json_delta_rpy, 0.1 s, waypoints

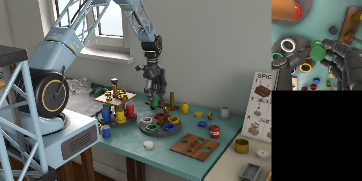R 793 96 120, 1 0 -100, 100 6 1, 38, tips 0 -29 176, 30 22 177, 0 32 179, -30 22 177. Camera -401 -733 713, 73 58 -36, 61 -79 -5

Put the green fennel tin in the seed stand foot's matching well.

{"arm": {"position": {"x": -30.6, "y": -38.3, "z": 2.0}, "rotation": {"roll": 0.3, "pitch": 0.1, "yaw": 39.7}, "grip": 0.15, "thumb": {"thumb_x": 0.0, "thumb_y": 7.9, "thumb_z": -2.2}, "index": {"index_x": 0.0, "index_y": -0.5, "index_z": 0.0}, "middle": {"middle_x": 0.0, "middle_y": -11.8, "middle_z": -2.8}, "ring": {"ring_x": 0.0, "ring_y": -0.3, "ring_z": 0.0}}}
